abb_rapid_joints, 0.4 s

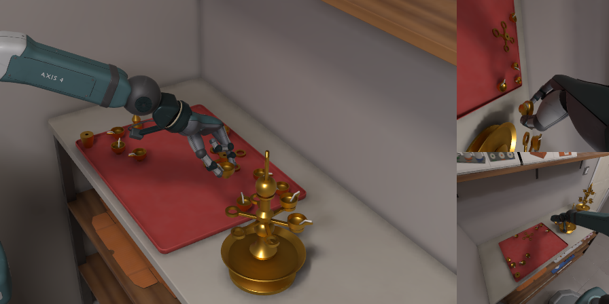R joints 19 4 111 14 -51, 581 -197 163, 19 -56 -80, 94 33 0, 17, tips 15 25 124, 15 69 125, 7 45 63. Torso joints 491. Base. Camera -29 -1129 930, 46 70 -55, 83 -55 0
MoveAbsJ [19.0,4.4,111.3,14.3,-50.9], vmax, fine, tool0;
g_MoveTo 17.2;
Set_thumb [14.9,24.7,124.4];
Set_index [15.1,69.2,125.4];
Set_middle [6.7,44.6,63.1];
Set_torso [490.9];
Set_base [0.0,0.0,0.0];

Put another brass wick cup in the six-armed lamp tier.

MoveAbsJ [28.5,3.2,109.5,17.4,-51.2], vmax, fine, tool0;
g_MoveTo 2.0;
Set_thumb [16.1,34.4,122.5];
Set_index [16.2,59.8,123.4];
Set_middle [6.7,44.7,63.1];
Set_base [0.1,0.0,0.0];
